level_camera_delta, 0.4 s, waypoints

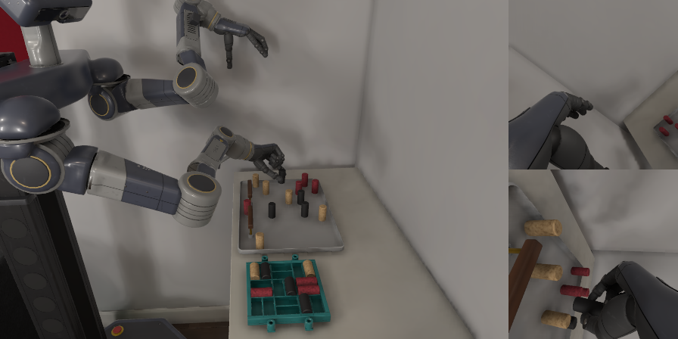R 73 518 989, 69 69 -24, 40 -7 92, 8, tips 15 30 124, 16 63 125, 6 44 68, -10 40 60, -21 39 54. L -27 184 1133, 31 95 10, -95 30 8, 96, tips 15 12 123, 21 -106 124, 4 -106 125, -13 -107 122, -28 -104 102. Base. Camera 1471, -1 45 89, 100 2 0

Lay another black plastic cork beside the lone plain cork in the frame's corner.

R505496406537522522492t500505498i501494499m500500497r500501498l500501499 L500500498500500500500 B500500500
